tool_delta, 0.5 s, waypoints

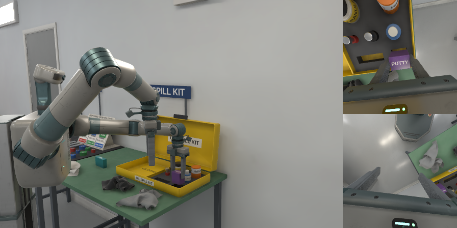R -93 375 1162, 0 100 0, -14 0 99, 128. L 29 595 1523, 0 100 0, 74 0 -67, 60. Base. Camera 697, 0 16 99, 100 1 0

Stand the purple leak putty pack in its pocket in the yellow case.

R500500500500500500500 L500500509500500500496 B500500500
